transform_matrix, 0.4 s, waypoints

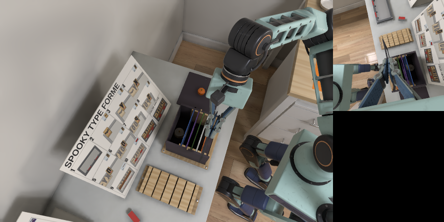R 367 162 267, -10 44 -89, 97 24 1, 2. Base. Camera 343 408 892, 24 -32 -91, -82 -58 -1
matrix: -0.217 0.971 -0.103 0.367 0.866 0.240 0.439 0.162 0.451 0.006 -0.893 0.267; gripper: 0.002
base: 0.000 0.000 0.000

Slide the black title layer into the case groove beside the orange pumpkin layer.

matrix: -0.213 0.971 -0.110 0.358 0.873 0.240 0.425 0.117 0.439 -0.006 -0.899 0.245; gripper: 0.000
